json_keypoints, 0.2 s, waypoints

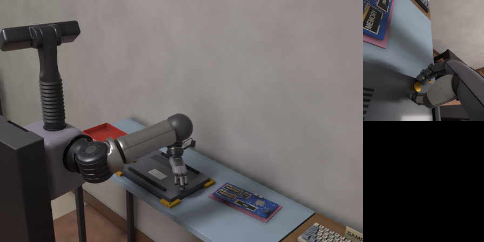R 464 -171 45, 1 0 -100, -58 -81 0, 24, tips 13 21 105, 20 58 105, 5 58 105, -8 34 55. Base. Camera -658 -1068 991, 70 57 -43, 64 -77 3
{"arm": {"points": [462.6, -170.6, 164.7, 476.4, -152.9, 44.7, 450.6, -189.1, 44.6], "thumb": [13.0, 20.7, 104.6], "index": [19.9, 57.8, 105.3], "middle": [5.4, 57.7, 105.1], "ring": [-8.1, 33.9, 55.3]}, "base": [0.0, 0.0, 0.000]}

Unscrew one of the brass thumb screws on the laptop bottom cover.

{"arm": {"points": [462.4, -171.5, 164.4, 484.0, -164.4, 44.5, 442.0, -178.9, 44.4], "thumb": [13.1, 20.8, 104.6], "index": [19.9, 57.2, 105.3], "middle": [5.5, 57.8, 105.1], "ring": [-8.2, 34.0, 55.1]}, "base": [-0.1, -0.1, 0.000]}
